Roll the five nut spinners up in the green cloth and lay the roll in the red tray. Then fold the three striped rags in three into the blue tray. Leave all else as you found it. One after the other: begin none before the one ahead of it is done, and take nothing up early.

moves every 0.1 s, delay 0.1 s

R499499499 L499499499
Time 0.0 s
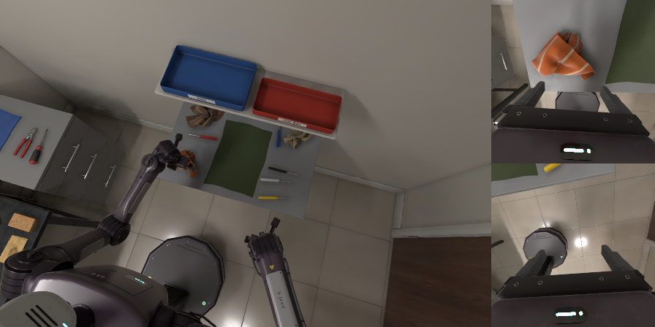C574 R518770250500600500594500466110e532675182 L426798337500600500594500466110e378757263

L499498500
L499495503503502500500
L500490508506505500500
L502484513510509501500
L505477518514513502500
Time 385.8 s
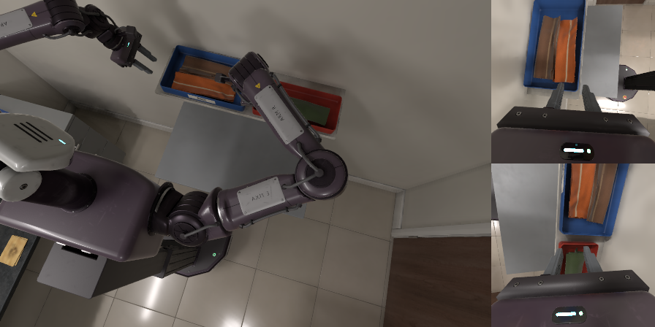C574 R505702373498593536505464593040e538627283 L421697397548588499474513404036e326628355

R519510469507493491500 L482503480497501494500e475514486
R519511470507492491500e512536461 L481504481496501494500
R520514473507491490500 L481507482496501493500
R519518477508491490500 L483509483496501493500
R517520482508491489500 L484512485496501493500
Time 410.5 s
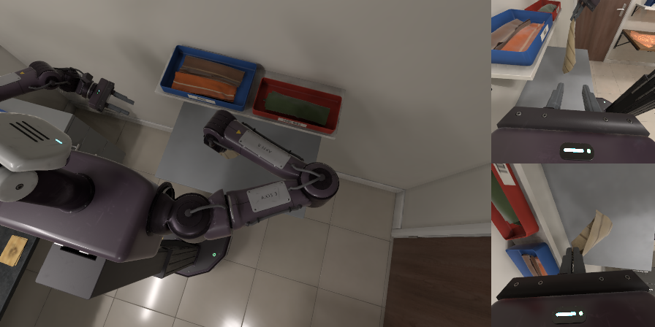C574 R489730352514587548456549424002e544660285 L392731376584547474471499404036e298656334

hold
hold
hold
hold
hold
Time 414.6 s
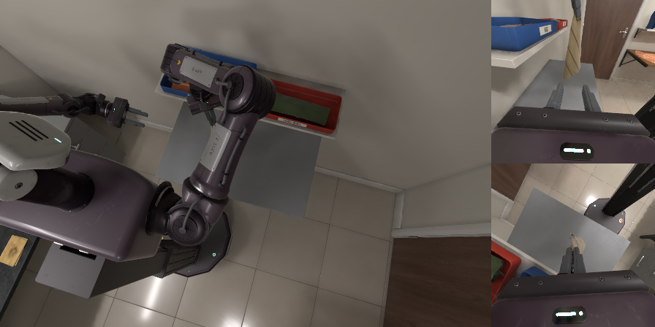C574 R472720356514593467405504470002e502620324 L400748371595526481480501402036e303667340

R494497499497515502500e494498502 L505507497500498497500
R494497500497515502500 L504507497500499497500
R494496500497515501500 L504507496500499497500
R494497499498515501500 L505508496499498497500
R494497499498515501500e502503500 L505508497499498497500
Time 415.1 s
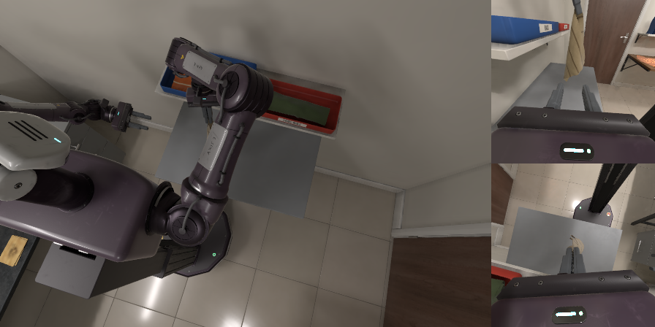C574 R469718356502591460400501499002e501620324 L403753370597520483483501402036e306672342

R495497499498515501500e501500499 L504508497500499497500
R495497500499515501500e505503499 L505507496500499497500
R495498499499515501500e509507499 L504507497500498497500
R495498499499515501500 L505507497499498497500
R495498499500516500500 L505508497499499497500
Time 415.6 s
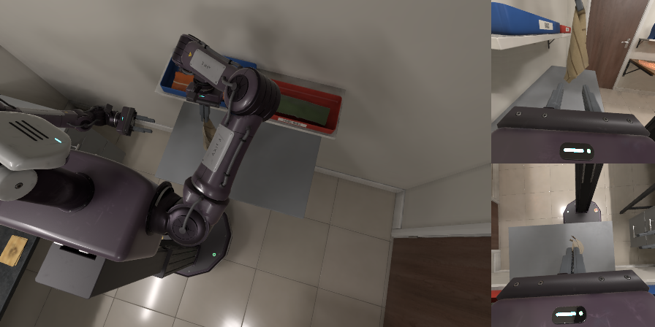C574 R465717357488590458404500527002e506622323 L405758369598514486485501401036e309679342

R495499498500516500500 L505507496500499497500
R495498498500515501500 L504507496500498497500
R496498499500515500500 L504508497500498497500
R496498499500515500500 L504508497499499497500
R495498500500515500500 L504507497499499497500
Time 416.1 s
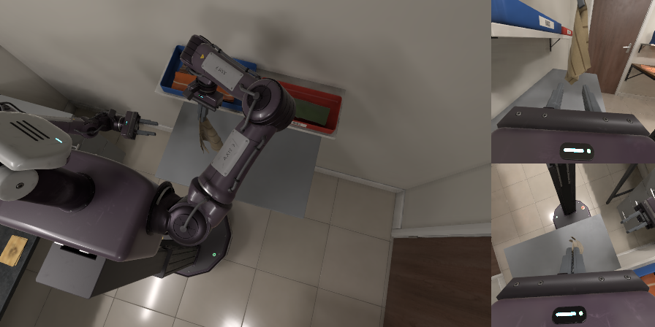C574 R462716357477590463416500554002e514626320 L407762368599508488488501401036e312686342

R495499499500515500500 L504507496500498497500
R496499499500515500500 L505507496500498497500
R496498499500515501500 L504507497499499497500
R497498500500514500500 L504506497
R497498499500512500500 L503504497500499498500
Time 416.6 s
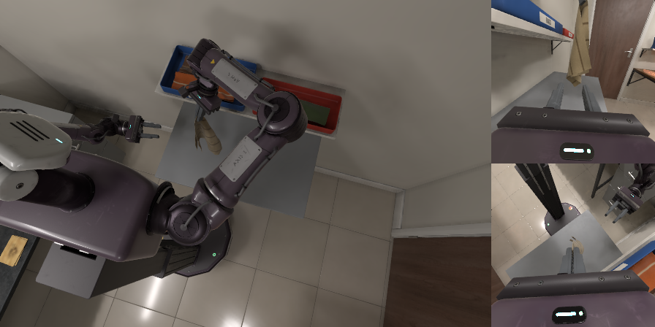C574 R459716358467590471435500576002e522631315 L409767367600501490490500400036e315694339

R498499499501507500500 L502502498
hold
R500499499500500500500
hold
R501500498
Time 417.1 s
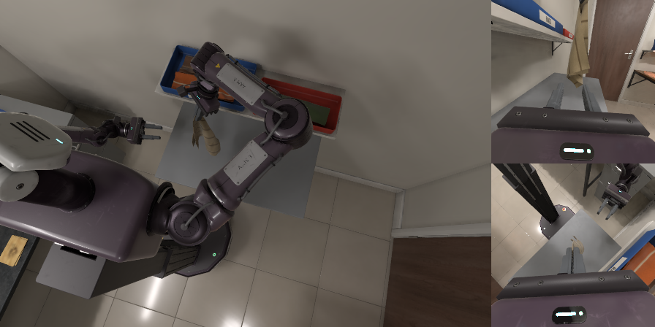C574 R458715358464590476444500583002e525633313 L410768367600500491491500400036e317696338

hold
L502498499
hold
hold
hold
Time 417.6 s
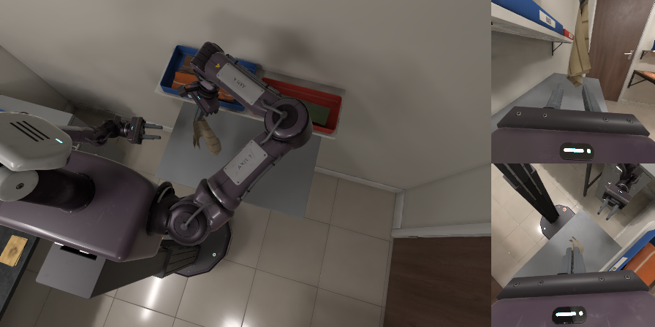C574 R459716358464590475444500583002e525633313 L410768367600500491491500400036e317696339

hold
hold
hold
hold
hold
hold
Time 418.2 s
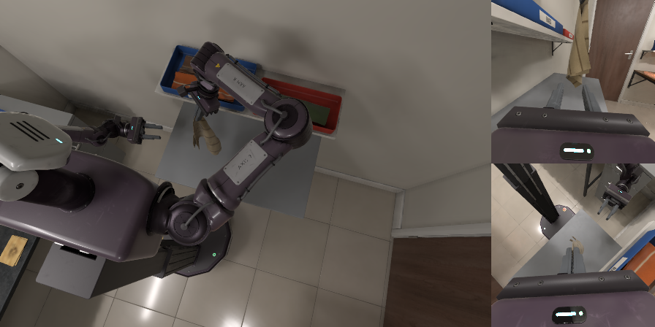C574 R459716358464590475444500583002e525633313 L410768367600500491491500400036e317696339

hold
hold
hold
hold
hold
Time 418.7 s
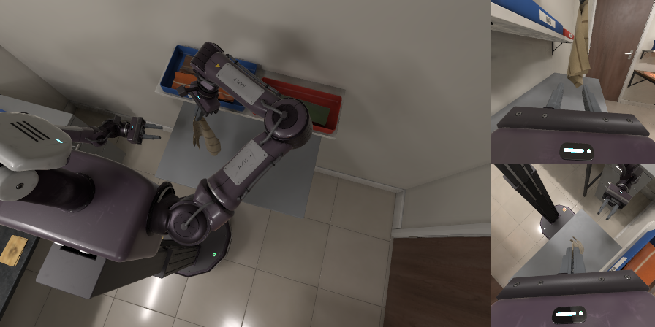C574 R459716358464590475444500583002e525633313 L410768367600500491491500400036e317696339

hold
hold
hold
hold
hold
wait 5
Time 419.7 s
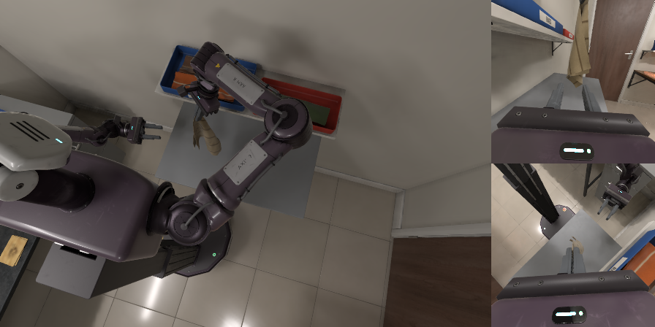C574 R459716358464590475444500583002e525633313 L410768367600500491491500400036e317696339

hold
hold
hold
hold
hold
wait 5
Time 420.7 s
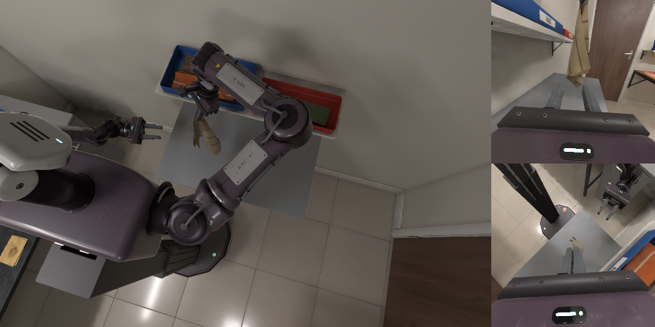C574 R459716358464590475444500583002e525633313 L410768367600500491491500400036e317696339

hold
hold
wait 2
R500499498500505500500 L504499498500499501494
R500499498500509500500 L507498497500498501500
R501499498500511500500 L508497497500497501500
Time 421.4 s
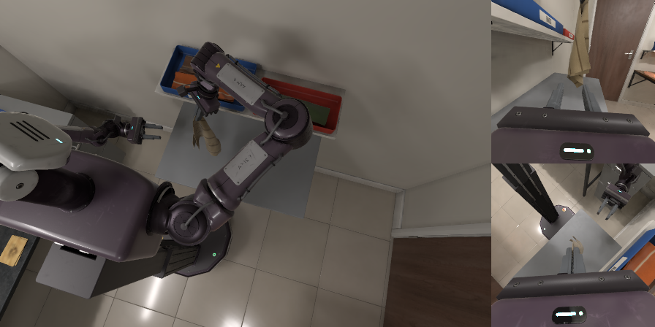C574 R458716358464590476446500584002e526634313 L411768367600500492492500400036e316696339

R501499498500512500500e508503492 L509497497500497502500
R500499497500512501500 L509497497500497502500
R500499498500511500500 L508497498500497501500
R500499498500511500500 L508497498500497501500
R499499499501512500500 L508497498500497502500
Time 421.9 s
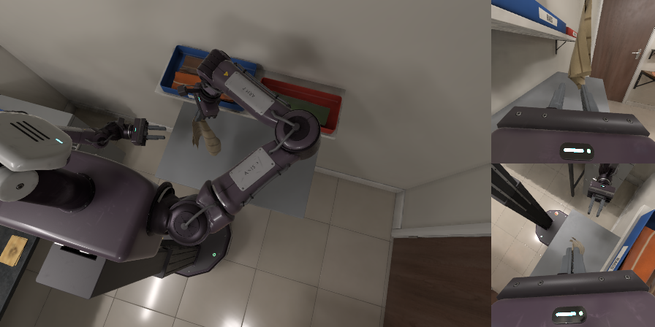C574 R459715358459590484466501594002e530636308 L415767366600502497497499400030e316695339

R500499498501512500500 L509497497500497502500
R501499497500511500500 L509497497500496501500
R500498498500511500500 L508498497500496501500
R500499498500511500500 L508497497500497501500e503499504
R500499498500511500500 L508497497500497502500
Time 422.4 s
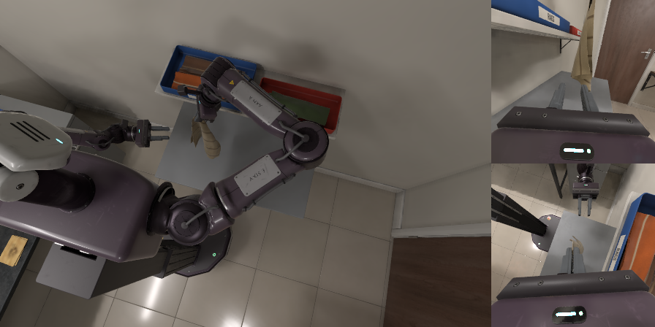C574 R458715357457590494487500599002e535639303 L420766365600505504504499400030e315694339

R500499499500512500500 L509497497500497502500
R500499499500512500500 L508498498500497501500
R501499498500511501500 L508497497500497501500
R501499498500511501500 L508497497500497501500
R500499498500512500500 L508497497500497501500
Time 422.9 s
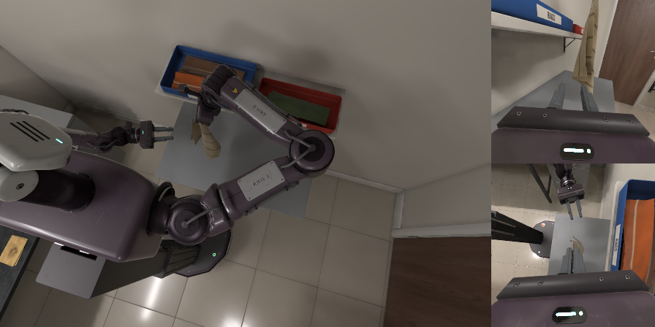C574 R458715357456590504509500600002e538641298 L424764364599508510510499400030e315693340

R500499498500512500500e503499494 L508498497500497502500
R500499498500511500500 L508498498500497502500
R500499498500511500500 L508497498500497501500
R501499498500512500500 L508497497500497501500
R501499498500511500500 L508497497500496501500
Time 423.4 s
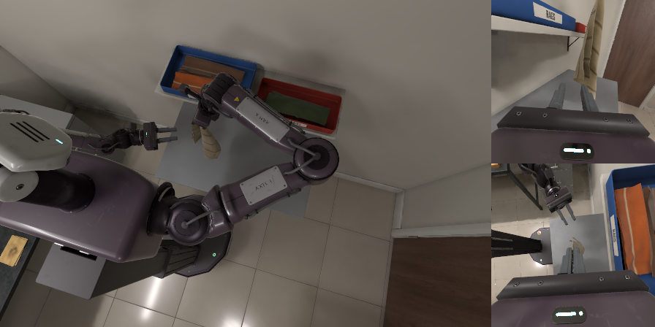C574 R459715357458590513531501595002e539642294 L429763363598510515515499401030e316694340

R501499498500511500500 L508497497500496502500
R500499498501511500500 L508497498500497502500
R500498498501512500500 L507498498500497501500
R501498498500511500500 L507498497500497501500
R501499498500509500500 L506498498
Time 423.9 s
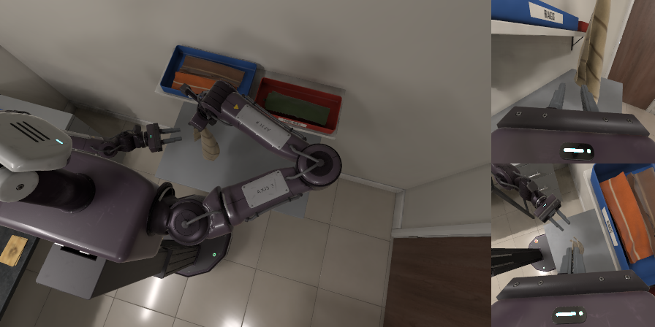C574 R459714356462590522551500586002e541643292 L433762363597513522522500402030e317695340

R500500499500506499500 L503498499500499500500
hold
R499499499500500500500
hold
hold
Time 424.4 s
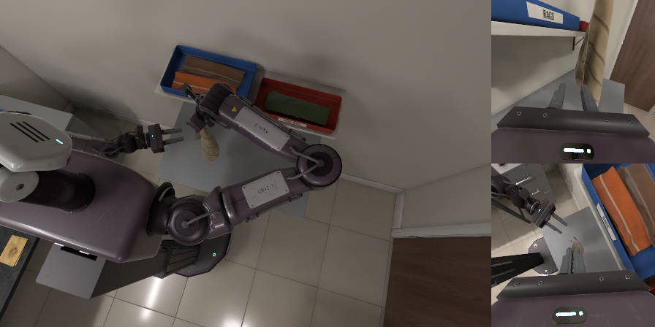C574 R459714356465590526559500581002e541643292 L435762362596514524524500403030e317696340

hold
R500500499
hold
hold
R499500499
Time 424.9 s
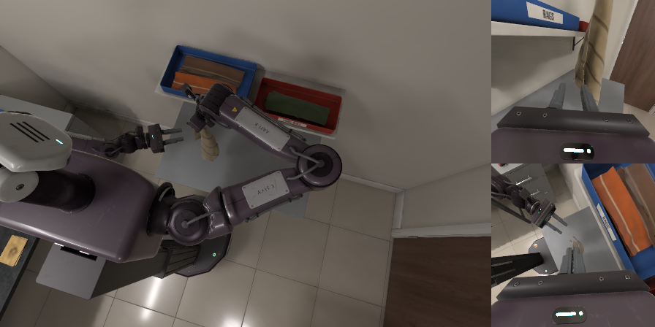C574 R459714356465590525559500581002e541643292 L435762362596514524524500403030e317696340

hold
hold
hold
hold
hold
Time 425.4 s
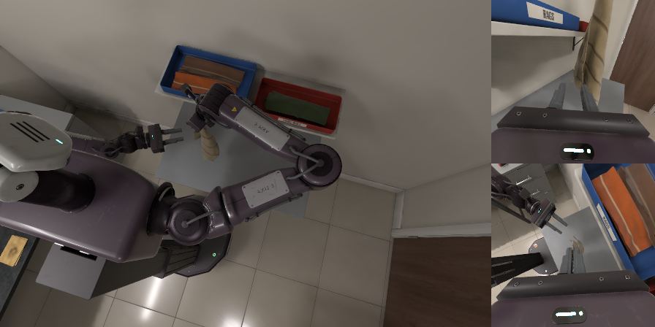C574 R459715356465590525559500581002e541643292 L435762362596514524524500403030e317696340

R500499499
hold
hold
hold
hold
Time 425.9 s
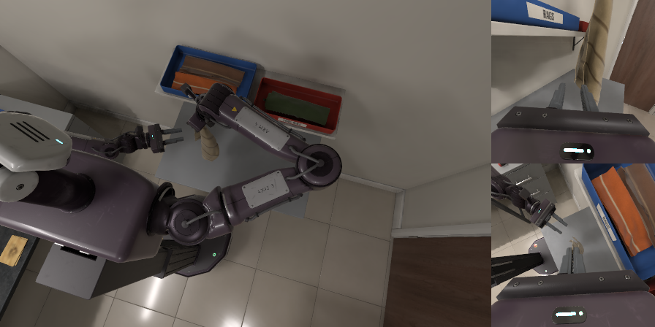C574 R459714357465590525559500581002e541643292 L435762362596514524524500403030e317696340

hold
hold
hold
hold
hold
hold
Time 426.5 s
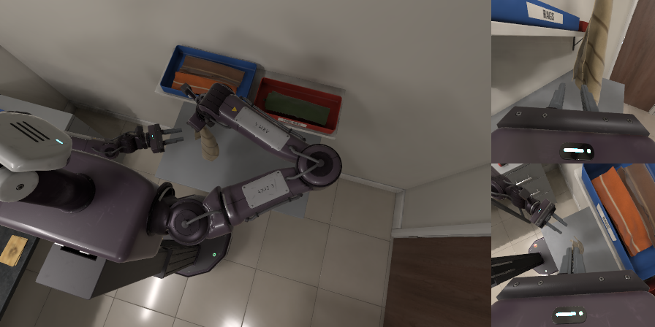C574 R459714357465590525559500581002e541643292 L435762362596514524524500403030e317696340

hold
hold
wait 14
L505500501
L509500503
L511500504
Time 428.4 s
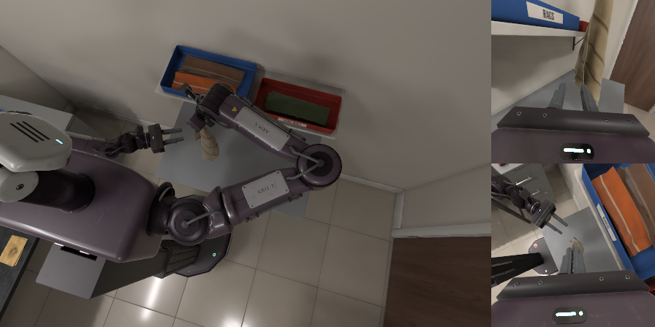C574 R459714357465590525559500581002e541643292 L436762363596514524524500403030e318696340

L511501505
L512501504
L511500504
L510500503
L508500502
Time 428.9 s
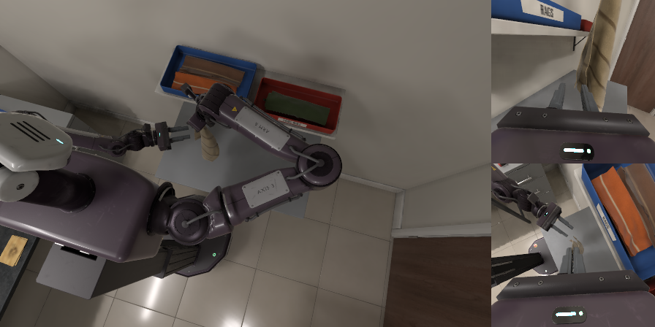C574 R459714357465590525559500581002e541643292 L442762365596514523524500403030e322699341

L508501501
L508501501
L508501501
L508500501
L508500501
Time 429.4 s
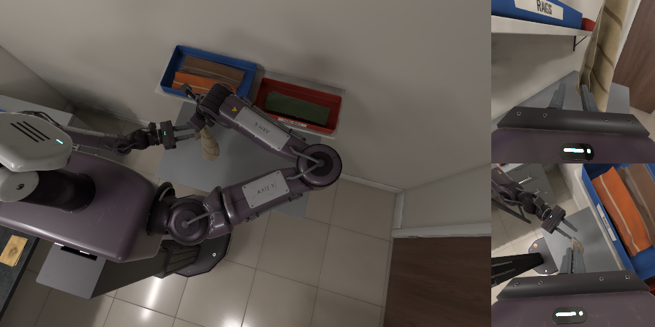C574 R459714357465590525559500581002e541643292 L447763367596514523524500403030e326701342

L507501501e508502505
L507500501
L506500501
L503500500
hold
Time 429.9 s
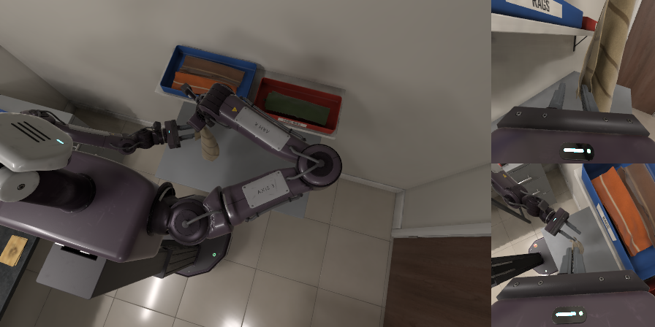C574 R459714357465590525559500581002e541643292 L451764368596514524524500403030e329702344

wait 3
L499500499
hold
L499500499
hold
hold
L499499499500500500493
hold
hold
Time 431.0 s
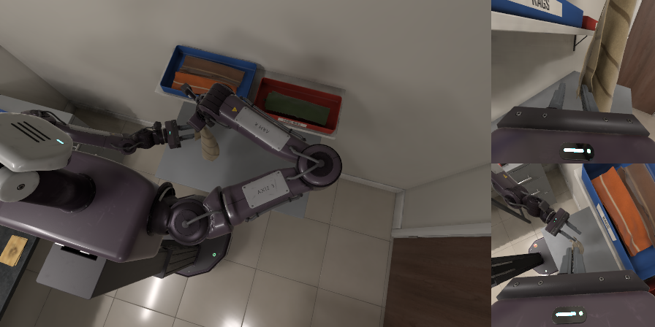C574 R459714357465590525559500581002e541643292 L451764368596514524524500403030e329702344

L500499499501500500493
L500499499501500500493
L499500499500500500493
L499500499500500500494
L499500499500500500496
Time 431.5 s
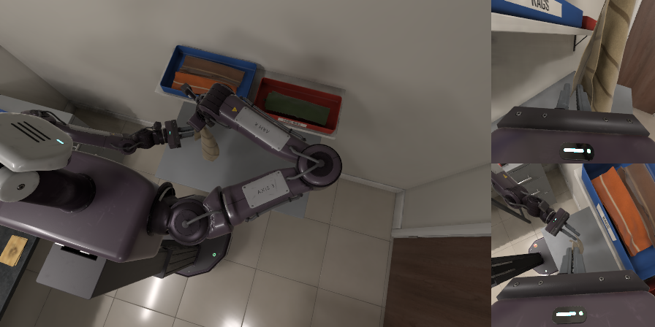C574 R459714357465590525559500581002e541643292 L451764368596514524524500403012e329702344

L500499499500500500497
L500499499500500500497
hold
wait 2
L500499498500500500497
L500499497
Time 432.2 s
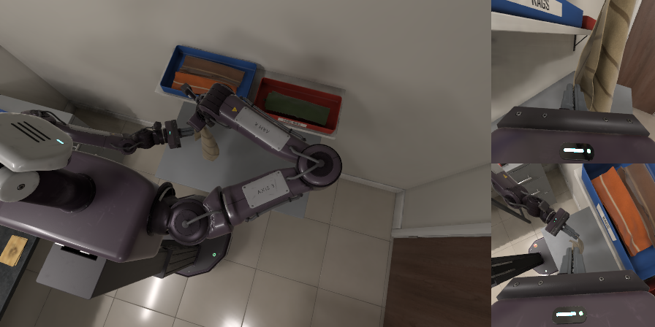C574 R459714357465590525559500581002e541643292 L451764368596514524524500403002e329703344

L500500496
L500500497500500500504
L500499497
L500499497
L500499497
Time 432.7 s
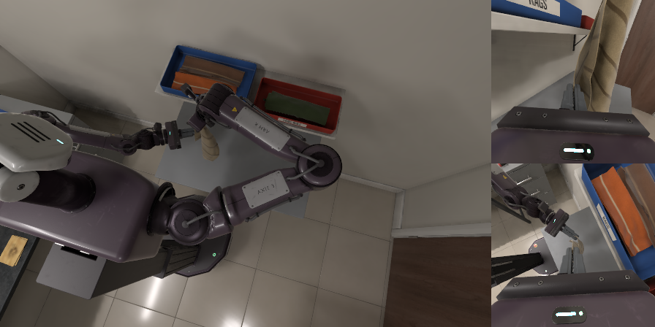C574 R459714356465590525559500581002e541643292 L452764367596514524524500403002e329703344

L500499497
hold
hold
hold
R499499499500499500500
hold
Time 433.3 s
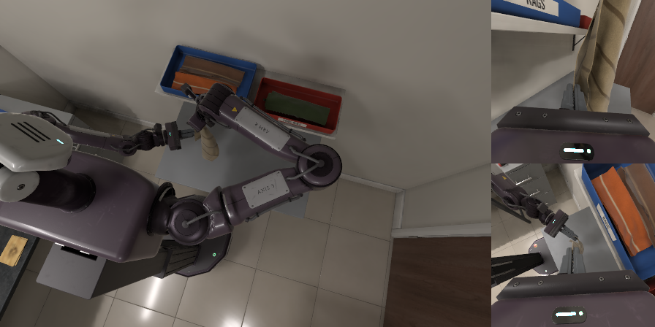C574 R459714356465590525558500581002e541643292 L452764366596514524524500403002e329703344

R500499498500497500500 L499498499
R500499498500495500500 L499497498500501500500
R500498499500494500500
R500498499500493500500 L500498498500501500500
R500498498500491500500e498495502 L499498498500502500500
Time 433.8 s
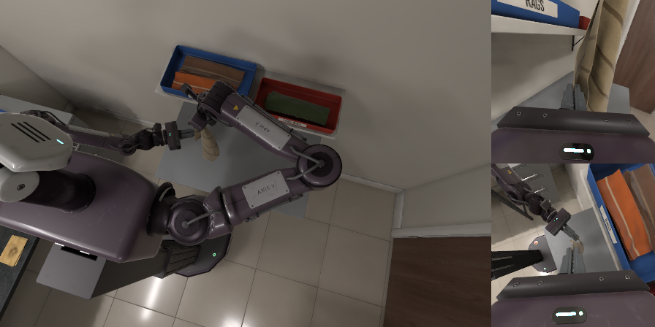C574 R460714356462590522551500586002e541644292 L452763366596514523523500403002e329702344

R500498498500490500500 L499497499
R500498498500488500500 L499497498500502500500
R500498498500486500500 L499497498500502500500
R500497498500484499500 L499497498500503500500
R501497498500483499500 L500496498
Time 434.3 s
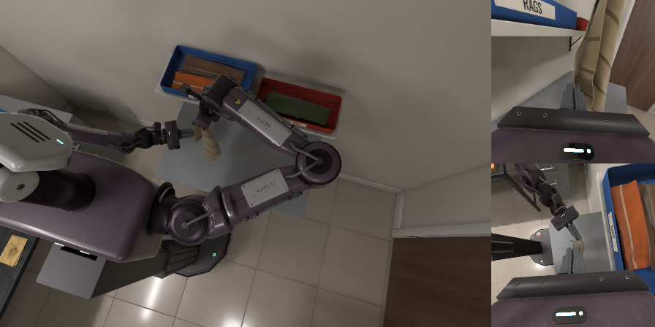C574 R460713356458590513530500595002e540642293 L451762365597514519519500402002e328701345

R501497498500483499500 L499496498500503500500
R501497497499483499500 L499496497500503500500
R501497497499482499500 L500496497500503500500
R501497498500482499500 L500496497501503500500
R501497498500482498500 L499496497501503500500
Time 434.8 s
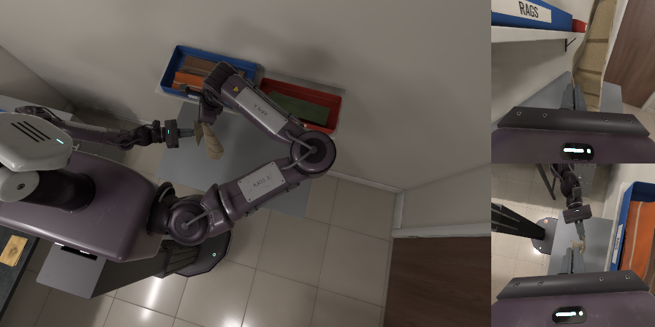C574 R461712355458591498497501600002e537639298 L452760364598514514514500401002e327699346

R501497497500482498500e488487515 L499496497500504500500
R502497497500482498500 L499495497500504500500
R502496498500483498500 L499495497500503500500
R502496497500483497500 L500496497500503500500
R502496497501482497500 L500496497500504500500
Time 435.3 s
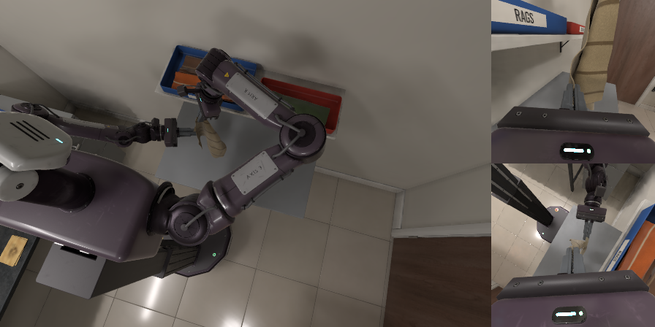C574 R462710355464592484464502593002e532634304 L451758363599514508508500400002e327697347

R502496497501482497500e483482512 L500495497500504500500
R502496498501482497500e481477510 L500495497500504500500
R503496498501482497500e481480510 L500494496500504500500
R503495497501482498500e483486509 L500494496500504500500
R503495497501482498500e484488509 L501495497500504500500
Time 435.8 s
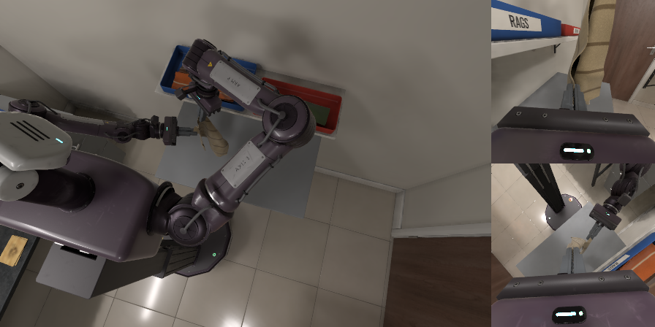C574 R464708354477594476434503575002e523624310 L451756362599514500500500400002e326694349

R503496498502482497500e484488508 L501495497500504500500
R503496498502482497500e482485506 L501495497500504500500
R503496497502482498500e480480503 L500495497500504500500
R502495498502482498500e481481502 L500494497500504500500
R503495497503482498500e484486502 L501495497500504500500
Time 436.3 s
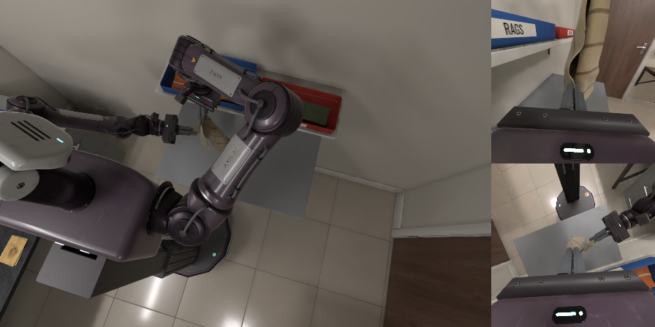C574 R465706354490596473413504549002e515616312 L452753361599514493493500400002e326692351

R503496498503483498500 L501495497501504500500
R504496498503483498500 L500494497501504501500
R504496497503482498500 L499494497500503502500
R504495498503482498500 L498493499501503502500
R503495498503482499500 L496493498501504503500
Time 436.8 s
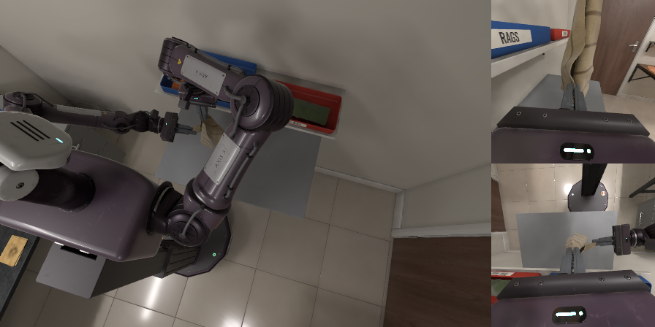C574 R467704353502597477402506517002e509609312 L452751360598516487486500401002e326689352

R503495498503483499500 L495492499501503504500
R502497498502490499500 L497495499501502503500
hold
hold
hold
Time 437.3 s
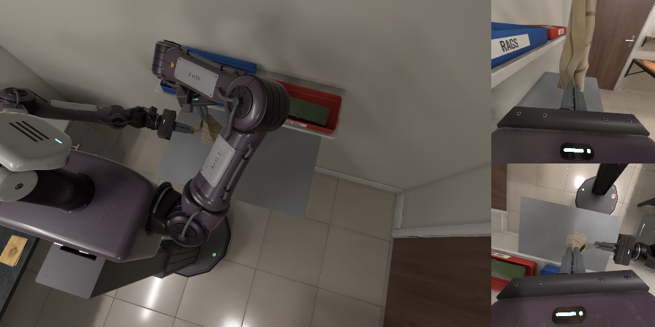C574 R468703353508598481400507498002e506606310 L450748360596520483482501402002e325685354

hold
hold
L501499498
hold
L501499499
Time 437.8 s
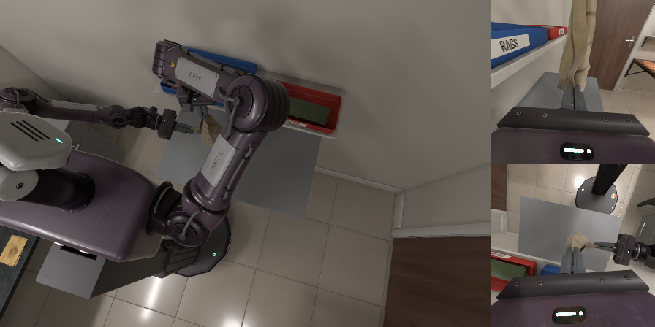C574 R468703353508598481400507498002e506606310 L450748360596520483482501402002e325685354

hold
hold
hold
R502498498502492500500 L498496499501501502500
R503496498503484500500 L494492500501502505500
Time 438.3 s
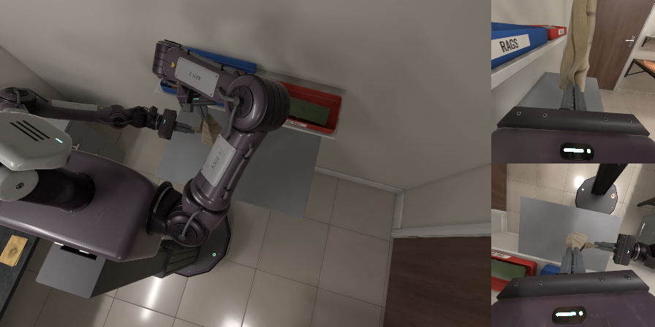C574 R468703353508598481400507496002e506606310 L450748360596521483482501402002e325685354

R503495497504482500500 L492490500502503506500
R503495497504482500500e496491492 L492490500502503507500e496481506
R503495498504482500500 L492490500503503507500
R503495499503482500500 L491489501503503508500
R503496499503482500500 L490488501503502508500
